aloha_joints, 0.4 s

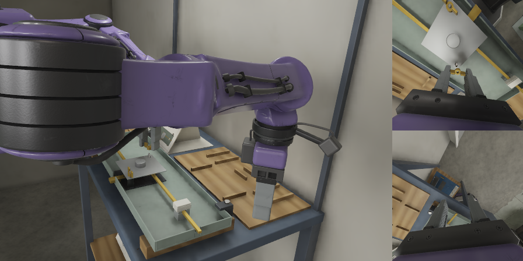R joints 154 81 21 109 65 99 37, 438 -435 172, 0 0 -100, -71 -71 0, 49. L joints 95 24 74 110 -64 -90 141, 401 16 110, 0 0 -100, -48 88 0, 35. Torso joints 822. Base. Camera 92 -778 483, 47 80 -36, 87 -49 5
[1.658, 0.414, 1.292, 1.916, -1.112, -1.567, 2.456, 0.37, 2.682, 1.422, 0.366, 1.901, 1.140, 1.720, 0.644, 0.52, 0.822, 0.000, 0.000, 0.000]

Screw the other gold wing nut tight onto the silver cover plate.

[1.658, 0.412, 1.291, 1.913, -1.113, -1.559, 2.469, 0.00, 2.682, 1.422, 0.366, 1.901, 1.140, 1.720, 0.644, 0.52, 0.822, 0.000, 0.000, 0.000]
